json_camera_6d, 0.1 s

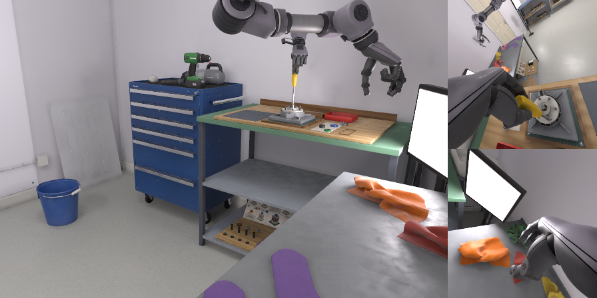R 442 -165 1005, -1 96 29, 100 2 -2, 53, tips 15 13 124, 24 81 125, 5 81 126, -11 40 66, -27 38 59. L 367 -403 1828, -2 96 29, 12 -29 95, 21, tips 15 -25 124, 22 -61 125, 5 -62 125, -12 -43 55, -28 -40 51. Base. Camera 1243, 1 -96 -29
{"right": {"position": [0.442, -0.165, 1.005], "rotation": [0.021, -0.285, 0.958, 1.000, 0.020, -0.016], "gripper": 0.053, "thumb": [0.015, 0.013, 0.124], "index": [0.024, 0.081, 0.125], "middle": [0.005, 0.081, 0.126], "ring": [-0.011, 0.040, 0.066], "little": [-0.027, 0.038, 0.059]}, "left": {"position": [0.367, -0.403, 1.828], "rotation": [-0.992, -0.052, 0.114, 0.124, -0.287, 0.950], "gripper": 0.021, "thumb": [0.015, -0.025, 0.124], "index": [0.022, -0.061, 0.125], "middle": [0.005, -0.062, 0.125], "ring": [-0.012, -0.043, 0.055], "little": [-0.028, -0.040, 0.051]}, "base": [0.000, 0.000, 0.000]}

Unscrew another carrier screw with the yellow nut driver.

{"right": {"position": [0.442, -0.165, 1.005], "rotation": [0.021, -0.287, 0.958, 1.000, 0.021, -0.015], "gripper": 0.053, "thumb": [0.015, 0.012, 0.124], "index": [0.024, 0.081, 0.125], "middle": [0.005, 0.081, 0.126], "ring": [-0.011, 0.040, 0.066], "little": [-0.027, 0.038, 0.059]}, "left": {"position": [0.366, -0.401, 1.828], "rotation": [-0.978, -0.087, 0.188, 0.206, -0.290, 0.935], "gripper": 0.007, "thumb": [0.020, -0.064, 0.107], "index": [0.020, -0.042, 0.117], "middle": [0.005, -0.041, 0.114], "ring": [-0.012, -0.043, 0.055], "little": [-0.027, -0.040, 0.051]}, "base": [0.000, 0.000, 0.000]}
